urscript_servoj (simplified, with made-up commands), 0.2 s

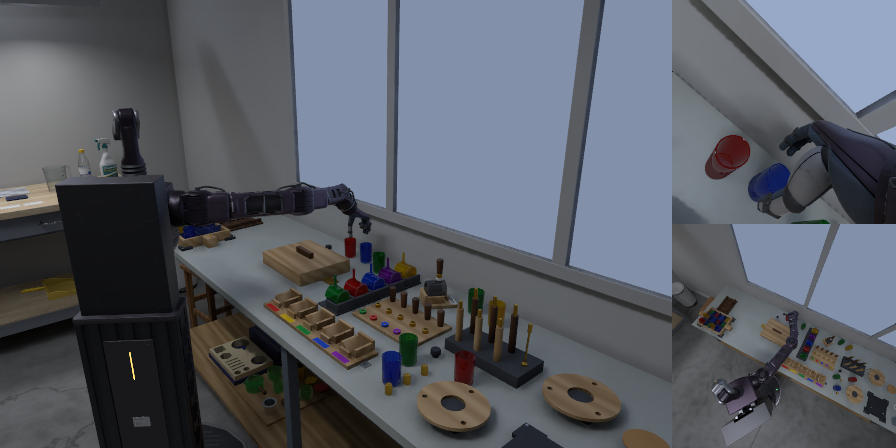R joints 82 73 -92 48 71 -50 41, 471 -663 115, 0 0 -100, 56 -83 0, 59, tips 13 3 104, 20 74 105, 5 75 105, -8 34 56, -18 33 50. Torso joints 640. Base. Camera -1300 -518 732, 95 -3 -31, -4 -100 -2
servoj([1.4234, 1.2769, -1.6036, 0.8461, 1.2337, -0.8802, 0.7227])
rq_move(69)
set_thumb([0.013, 0.003, 0.104])
set_index([0.020, 0.074, 0.105])
set_middle([0.005, 0.075, 0.105])
set_ring([-0.008, 0.034, 0.056])
set_little([-0.018, 0.033, 0.050])
set_torso([0.640])
set_base([0.000, 0.000, 0.0000])

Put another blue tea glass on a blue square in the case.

servoj([1.4242, 1.2754, -1.6041, 0.8468, 1.2313, -0.8816, 0.7249])
rq_move(68)
set_thumb([0.013, 0.004, 0.104])
set_index([0.020, 0.075, 0.105])
set_ring([-0.008, 0.034, 0.055])
set_little([-0.017, 0.033, 0.049])
set_base([-0.014, -0.018, -0.0002])
